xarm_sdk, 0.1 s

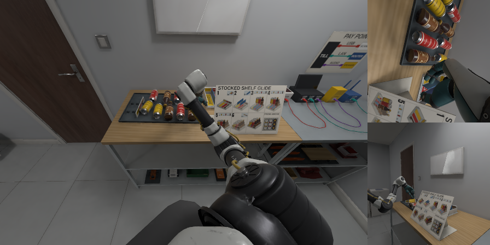R 435 -513 192, -24 -67 -70, 93 5 -37, 27, tips 15 26 124, 24 68 125, 6 68 126, -10 40 66, -21 39 60. Base. Head -40 43. Camera 69 -59 602, 54 -47 -70, -64 -77 2
arm.set_servo_cartesian([434.6, -512.8, 191.9, -152.0, 37.4, 111.1])
arm.set_gripper_position(242)
arm.move_thumb(14.9, 25.7, 124.1)
arm.move_index(23.5, 68.1, 125.5)
arm.move_middle(5.8, 68.0, 125.6)
arm.move_ring(-9.7, 40.0, 66.1)
arm.move_little(-21.0, 39.4, 59.8)
base.move(0.0, 0.0, 0.0)
head.move(-40.0, 42.9)

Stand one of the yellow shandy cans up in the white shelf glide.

arm.set_servo_cartesian([437.1, -524.4, 186.6, -144.6, 41.1, 108.7])
arm.set_gripper_position(244)
arm.move_thumb(15.0, 25.6, 124.1)
arm.move_index(23.5, 68.7, 125.5)
arm.move_ring(-9.8, 40.1, 65.6)
arm.move_little(-21.5, 39.4, 59.0)
head.move(-39.9, 42.9)
